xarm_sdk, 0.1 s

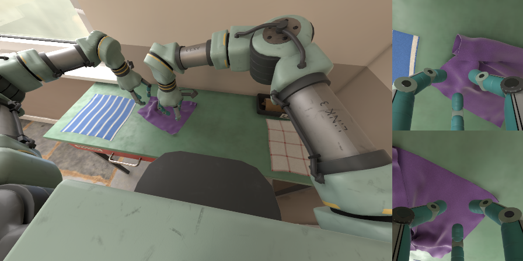R 457 174 809, 8 0 -100, -93 37 -7, 37, tips 0 -26 147, 23 14 147, -23 13 146. L 522 345 810, 15 -14 -98, 71 -67 20, 36, tips 0 26 147, 23 -13 147, -23 -13 147. Base. Head 10 56. Camera 95 16 1243, 55 9 -83, 17 -99 0
right.set_servo_cartesian([456.7, 174.1, 808.5, -175.9, 1.9, -111.8])
right.set_gripper_position(220)
right.move_thumb(0.0, -26.3, 146.5)
right.move_index(22.9, 13.5, 146.9)
right.move_middle(-22.9, 13.1, 146.3)
left.set_servo_cartesian([522.2, 344.9, 810.2, 168.4, -0.1, 46.5])
left.set_gripper_position(217)
left.move_thumb(0.0, 26.3, 146.7)
left.move_index(22.7, -12.8, 146.8)
left.move_middle(-22.6, -13.0, 146.8)
base.move(0.0, 0.0, 0.0)
head.move(9.9, 55.9)

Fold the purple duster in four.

right.set_servo_cartesian([430.1, 184.9, 786.9, -175.8, 0.2, -113.7])
right.set_gripper_position(221)
right.move_thumb(0.0, -26.1, 146.5)
right.move_index(23.3, 13.5, 146.5)
right.move_middle(-23.0, 13.8, 146.2)
left.set_servo_cartesian([505.9, 347.0, 792.3, 168.0, 0.3, 53.7])
left.set_gripper_position(219)
left.move_thumb(0.0, 26.4, 146.7)
left.move_index(22.9, -13.0, 146.9)
left.move_middle(-22.8, -13.3, 146.9)
base.move(0.2, -0.1, 0.0)
